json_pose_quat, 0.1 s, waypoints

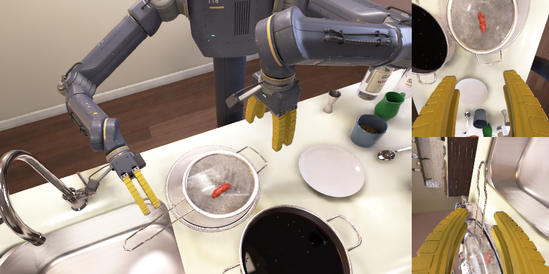R 735 -229 1048, 71 54 -45, -36 -27 -89, 46. L 599 69 1188, 0 0 -100, -86 -51 0, 81. Camera 997 -37 1665, -63 -7 -78, -2 100 -8
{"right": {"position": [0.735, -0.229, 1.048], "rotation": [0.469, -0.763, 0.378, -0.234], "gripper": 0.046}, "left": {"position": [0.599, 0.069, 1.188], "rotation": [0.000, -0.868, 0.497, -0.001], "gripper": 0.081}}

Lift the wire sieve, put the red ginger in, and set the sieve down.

{"right": {"position": [0.733, -0.233, 1.072], "rotation": [0.469, -0.764, 0.379, -0.229], "gripper": 0.045}, "left": {"position": [0.600, 0.069, 1.188], "rotation": [0.000, -0.867, 0.499, -0.001], "gripper": 0.080}}
